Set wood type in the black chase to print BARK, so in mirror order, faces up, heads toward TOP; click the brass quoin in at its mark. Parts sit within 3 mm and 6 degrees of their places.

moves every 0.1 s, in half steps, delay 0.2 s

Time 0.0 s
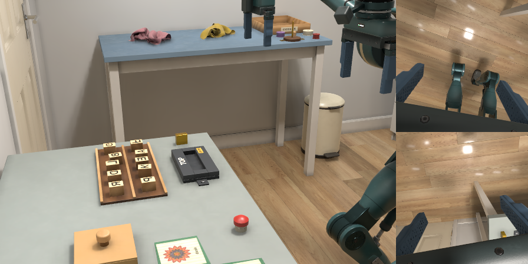C522 R541566580499600499535500406110e586526639 L580565472500600500466500594110e647524438

hold
B503501500
B509505501
B519510502
B529515503
B538520503
B545524504
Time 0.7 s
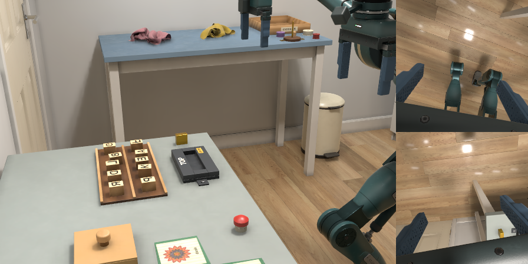C522 R535565574499600499536500407110e580526633 L576565465499600499465500594110e642524432

B551527505
B556529505
B560531505
B562533505
B562533506
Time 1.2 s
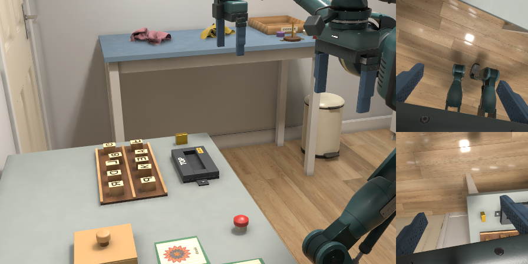C522 R517566552499600499537500407110e564526614 L559565444500600500464500593110e628524414

B560532506
B556530505
B552527505
B546524504
B539520504
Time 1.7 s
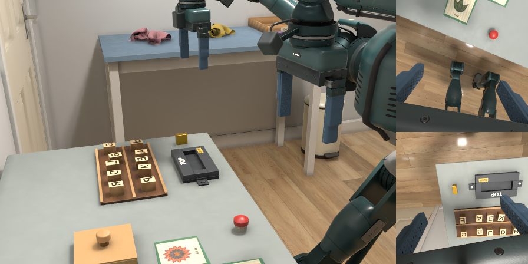C522 R493566522499600500539500408110e539526584 L537565414500600500462500593110e607524386

B531516503
B522511502
B512507501
hold
hold
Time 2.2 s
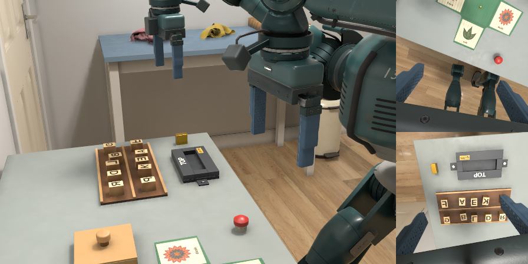C522 R481566505500600500540500408110e524526567 L526565399500600500461500592110e595524369

hold
hold
hold
hold
hold
R497506494500510500500
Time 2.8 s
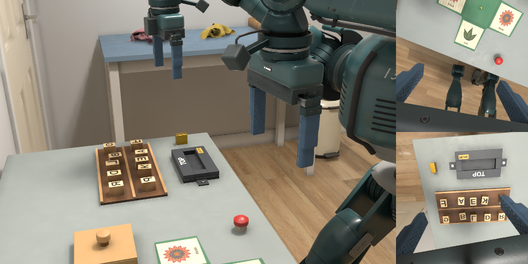C522 R481566505499600499540500408110e523526566 L526565398500600500461500592110e594524368

R493514487500524500500
R487526474500544500500
R481536464500564500500
R475546454502582501500
R472552448502594501500e472504451
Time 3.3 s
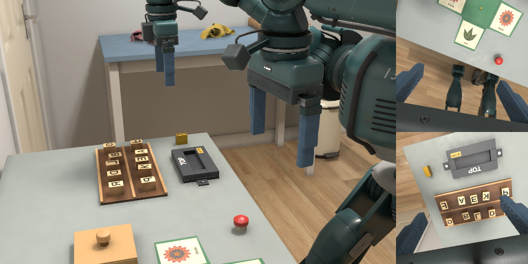C522 R478570500499600499511500401110e521526561 L526565398500600500461500592110e594524368

R471554445500600500500e466518449
R470554447500598500500e469520449
R472550451500590500500e476516453
R477540458499578502500e476520460
R484528471499556502500e482518474
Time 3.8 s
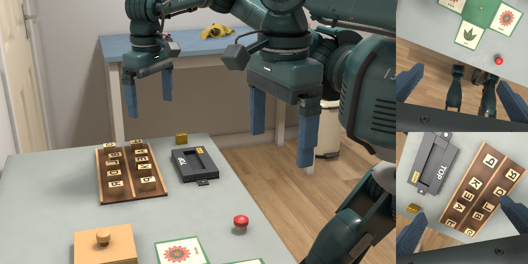C522 R471584486500600501432501426110e513529548 L526565398500600500461500592110e594524368

R489518483499534502500
R496508491499516502500
hold
hold
hold
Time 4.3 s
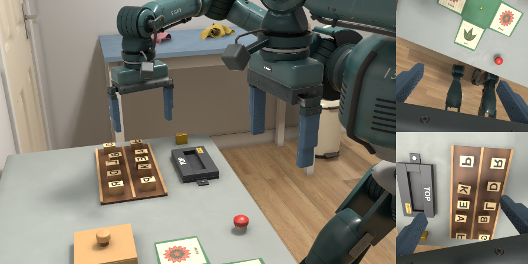C522 R468589482500600500414500449110e511531544 L526565398500600500461500592110e594524368

hold
R500506500500506500460
R498516499500514500460
R498532499501526498460
R496544498501536498460
R496554500500542500460e486530504
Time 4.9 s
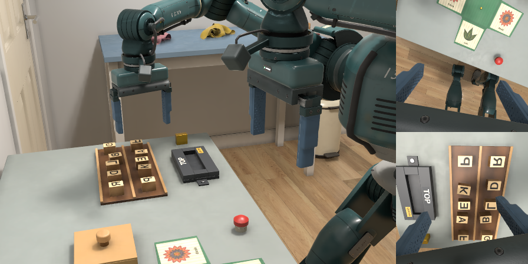C522 R468592482500600500409500458089e510532544 L526565398500600500461500592110e594524368

R496560500499540502460
R497558501500532500500
R498550499500520500500
R500536500
R499522502500502500500
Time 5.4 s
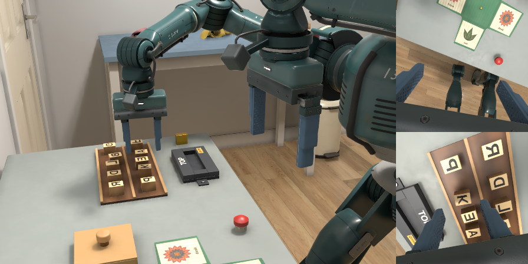C522 R467606481501600500401501488044e507539543 L526565398500600500461500592110e594524368

R500510500
hold
hold
hold
R500508500
R500518500
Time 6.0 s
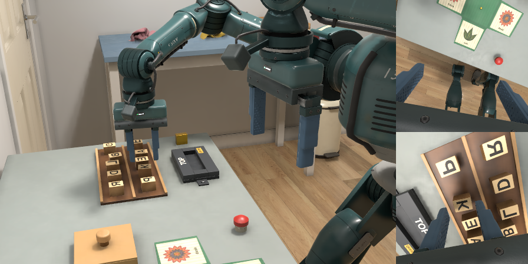C522 R467609481501600500401501489040e507540543 L526565398500600500461500592110e594524368

R499526502
R500528500
R500524500e494520503
R500516500e494520506
Re497512505
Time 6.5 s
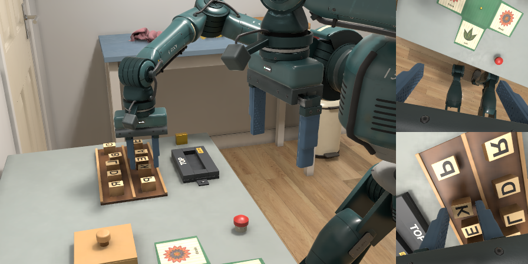C522 R467615481501600500401501489040e505543543 L526565398500600500461500592110e594524368

hold
hold
R500500500500502500476
hold
hold
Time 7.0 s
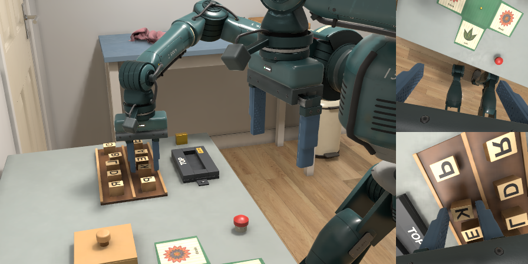C522 R467616482501600500401501489036e505544544 L526565398500600500461500592110e594524368

hold
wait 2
R500490500
R500478500
R500466500499502502500
R503460499500508500500
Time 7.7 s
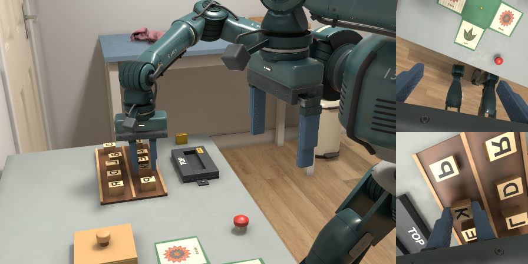C522 R467615482501600500401501489029e505544544 L526565398500600500461500592110e594524368

R509462500500522500500
R515470501500540500500
R523484504500564500500
R528496504500582500500e511476508
R532500504502592501500e509486512
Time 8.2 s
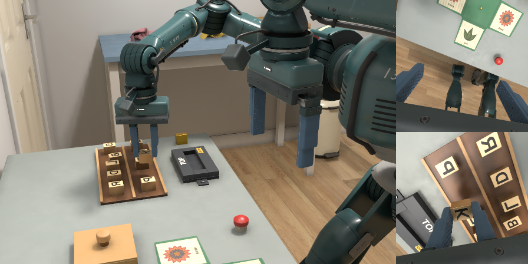C522 R469607482500600500400500505029e507540546 L526565398500600500461500592110e594524368

R534500505502596501500e506496515
R534500505500598500500e507494515
R532500504500598500500e506494515
R534500505501598498500e506498515
R534500505501598498500
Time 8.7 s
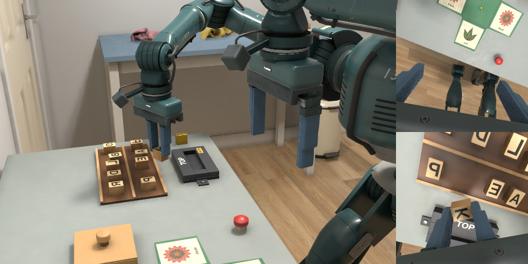C522 R478606483500600500442500582029e510536550 L526565398500600500461500592110e594524368

R535500503500598500500
R535498503502598501500e505498516
R534500505502598501500
R532502504500598500500
R533502502500596500500e505498512
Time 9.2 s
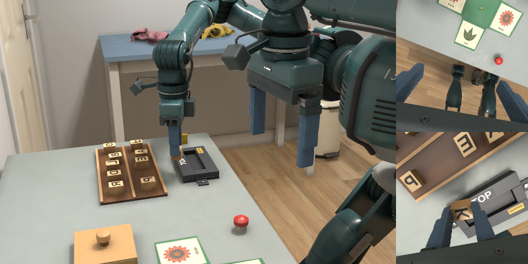C522 R487606484500600500526500596029e511535553 L526565398500600500461500592110e594524368

R534504505500596500500e505500512
R531506506501588498500
R526508503501576498500
R518506501502554501500
R511506501502534501500
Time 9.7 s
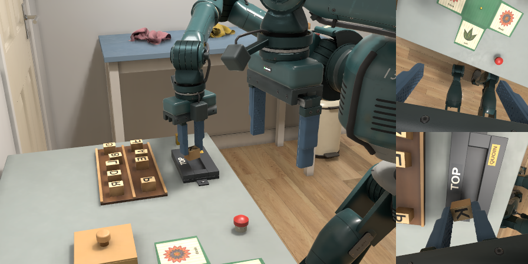C522 R495607485501600500589500545029e513533556 L526565398500600500461500592110e594524368

R506502501500516500500
R502502501
R500500500500502500500
hold
R500500500
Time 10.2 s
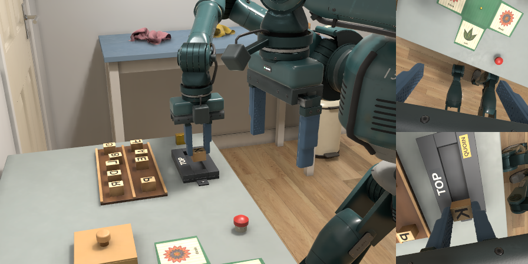C522 R497608485500600500597500525029e514533555 L526565398500600500461500592110e594524368

hold
R498504499
R498510499
R498512499
R500512500
R500512500
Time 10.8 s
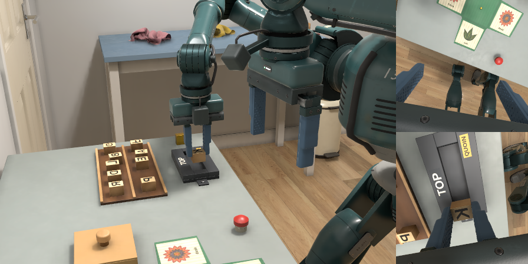C522 R497609485500600500597500524029e513533555 L526565398500600500461500592110e594524368

R500512500
R500512500
R501512498
R501512498
R501510498
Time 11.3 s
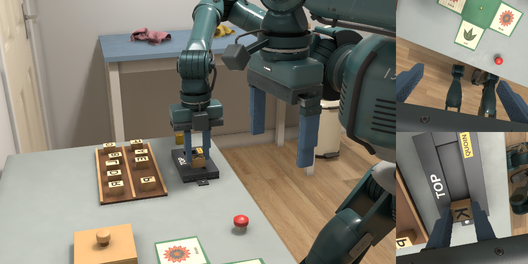C522 R497612485500600500597500524029e512534554 L526565398500600500461500592110e594524368

R501510498
R501510498
R501510498
hold
hold
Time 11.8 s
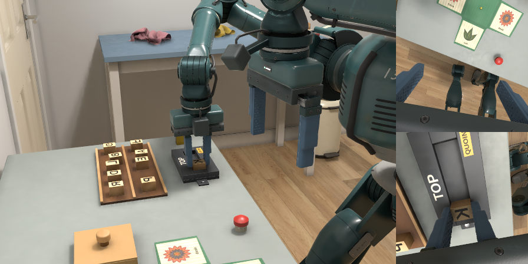C522 R497615484500600500597500524029e511535553 L526565398500600500461500592110e594524368

R500502500500500500512
hold
hold
hold
hold
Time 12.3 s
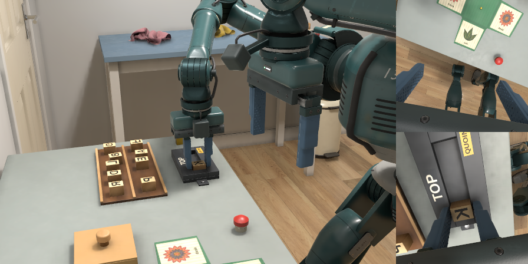C522 R497616484500600500597500524038e511535553 L526565398500600500461500592110e594524368

hold
R500490500
R498480499
R488470493
R475466487
R453470477
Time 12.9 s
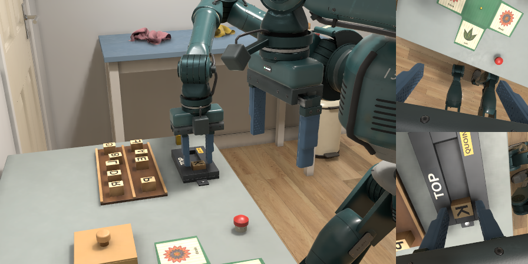C522 R496612484500600500597500524041e512534553 L526565398500600500461500592110e594524368

R432478465
R411488454
R400496450
R395502447499500502500e479524418
R396506448e481530410
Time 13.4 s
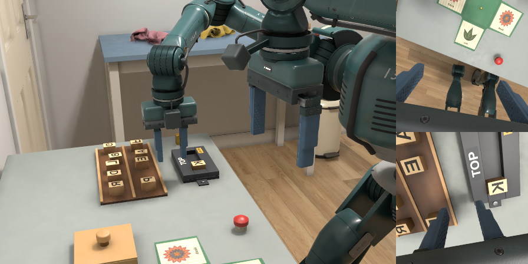C522 R477607474501600500597499524041e508536541 L526565398500600500461500592110e594524368

R405508453
R418508458
R441508470
R465506481
R481504492
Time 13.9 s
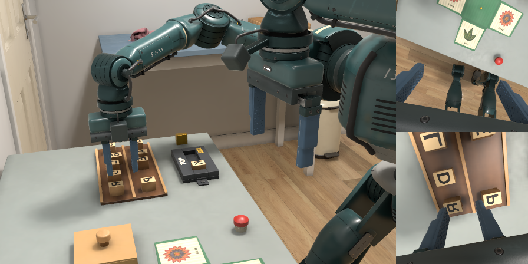C522 R455609463501600500597499524041e504546519 L526565398500600500461500592110e594524368

hold
hold
hold
R504508502
R505520503
R505528503
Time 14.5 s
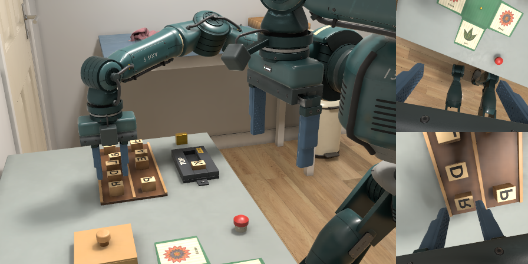C522 R453609462500600500597500524041e504547517 L526565398500600500461500592110e594524368

R504528502
R502522501
R500516500
hold
hold
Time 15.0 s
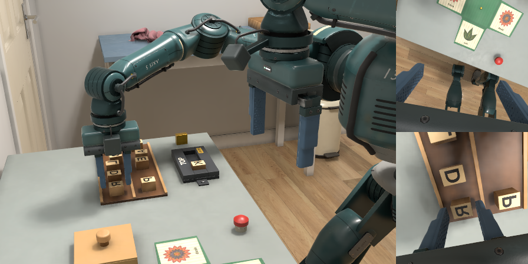C522 R454616462500600500597500524041e503549518 L526565398500600500461500592110e594524368

R502500501500500500476
hold
hold
hold
hold
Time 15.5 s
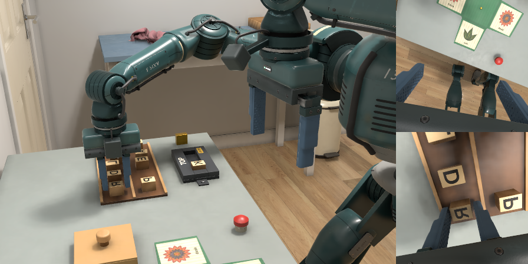C522 R454616463500600500597500524029e503549518 L526565398500600500461500592110e594524368

hold
R498490499
R500480500
R502468501
R506462506
R520464513
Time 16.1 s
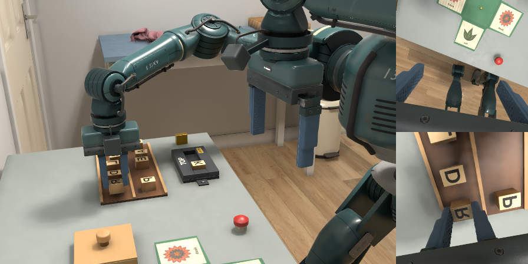C522 R454614463500600500597500524029e503548519 L526565398500600500461500592110e594524368

R538474526
R559486542
R574496552
R583500557
R587500557e523470583
